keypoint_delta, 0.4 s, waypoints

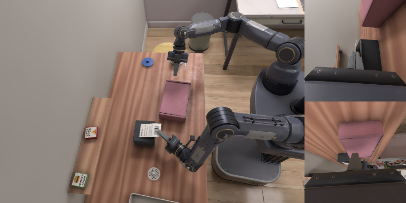R 52 960 706, -17 74 -64, 98 4 -22, 0. L -43 1006 371, -70 11 71, 8 99 -8, 0. Base. Camera 1904, -7 87 48, 100 8 0

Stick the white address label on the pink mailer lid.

R500500500496501501505501499 L536463546500496499501505499 B500500500
